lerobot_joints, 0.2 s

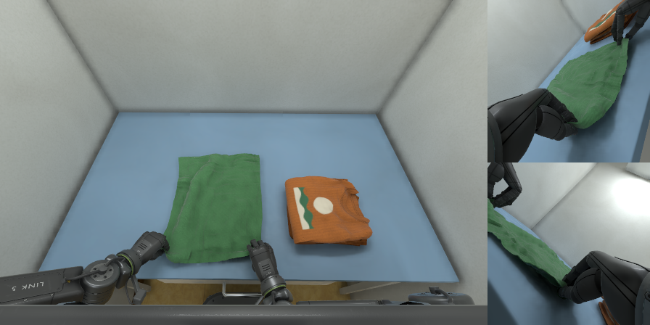R joints 9 34 -93 102 -77 -67 109, 290 -21 822, 61 22 -76, 72 25 65, 0, tips 12 32 105, 18 43 106, 4 42 106, -10 38 102, -23 40 92. L joints 10 74 -79 122 -43 -33 97, 287 232 834, 17 -8 -98, -87 46 -19, 0, tips 11 -32 105, 18 -41 105, 2 -38 105, -11 -38 103, -23 -40 92. Torso joints 838. Base. Head 0 54. Camera 124 1 1499, 58 0 -81, 0 -100 0
{"right_j1.pos": 9.4, "right_j2.pos": 33.7, "right_j3.pos": -93.4, "right_j4.pos": 101.9, "right_j5.pos": -77.1, "right_j6.pos": -67.0, "right_j7.pos": 109.2, "right_grip.pos": 0, "right_thumb_x.pos": 12.4, "right_thumb_y.pos": 31.7, "right_thumb_z.pos": 105.0, "right_index_x.pos": 17.8, "right_index_y.pos": 42.7, "right_index_z.pos": 105.7, "right_middle_x.pos": 3.9, "right_middle_y.pos": 42.2, "right_middle_z.pos": 106.0, "right_ring_x.pos": -10.3, "right_ring_y.pos": 37.9, "right_ring_z.pos": 102.5, "right_little_x.pos": -22.9, "right_little_y.pos": 39.9, "right_little_z.pos": 92.1, "left_j1.pos": 10.0, "left_j2.pos": 74.2, "left_j3.pos": -79.5, "left_j4.pos": 122.2, "left_j5.pos": -43.2, "left_j6.pos": -32.6, "left_j7.pos": 97.3, "left_grip.pos": 0, "left_thumb_x.pos": 10.8, "left_thumb_y.pos": -31.7, "left_thumb_z.pos": 105.2, "left_index_x.pos": 17.7, "left_index_y.pos": -40.7, "left_index_z.pos": 105.0, "left_middle_x.pos": 2.2, "left_middle_y.pos": -38.2, "left_middle_z.pos": 105.0, "left_ring_x.pos": -10.8, "left_ring_y.pos": -38.2, "left_ring_z.pos": 102.6, "left_little_x.pos": -23.3, "left_little_y.pos": -39.8, "left_little_z.pos": 92.0, "t1.pos": 838.5, "forward.pos": 0.0, "left.pos": 0.0, "turn_left.pos": 0.0, "pan.pos": 0.0, "tilt.pos": 54.5}

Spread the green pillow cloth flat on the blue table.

{"right_j1.pos": 9.4, "right_j2.pos": 33.7, "right_j3.pos": -93.4, "right_j4.pos": 101.9, "right_j5.pos": -77.1, "right_j6.pos": -67.0, "right_j7.pos": 109.2, "right_grip.pos": 0, "right_thumb_x.pos": 14.2, "right_thumb_y.pos": 48.2, "right_thumb_z.pos": 99.0, "right_index_x.pos": 16.3, "right_index_y.pos": 34.0, "right_index_z.pos": 102.7, "right_middle_x.pos": 3.8, "right_middle_y.pos": 37.9, "right_middle_z.pos": 103.5, "right_ring_x.pos": -10.3, "right_ring_y.pos": 37.8, "right_ring_z.pos": 102.5, "right_little_x.pos": -23.0, "right_little_y.pos": 39.8, "right_little_z.pos": 92.1, "left_j1.pos": 3.7, "left_j2.pos": 74.4, "left_j3.pos": -77.0, "left_j4.pos": 120.3, "left_j5.pos": -60.9, "left_j6.pos": -36.2, "left_j7.pos": 112.8, "left_grip.pos": 1, "left_thumb_x.pos": 14.3, "left_thumb_y.pos": -49.8, "left_thumb_z.pos": 98.6, "left_index_x.pos": 16.3, "left_index_y.pos": -31.8, "left_index_z.pos": 101.5, "left_middle_x.pos": 3.4, "left_middle_y.pos": -34.2, "left_middle_z.pos": 102.9, "left_ring_x.pos": -10.8, "left_ring_y.pos": -38.1, "left_ring_z.pos": 102.6, "left_little_x.pos": -22.6, "left_little_y.pos": -40.5, "left_little_z.pos": 92.0, "t1.pos": 838.5, "forward.pos": 0.1, "left.pos": -0.1, "turn_left.pos": 0.0, "pan.pos": 0.0, "tilt.pos": 54.5}
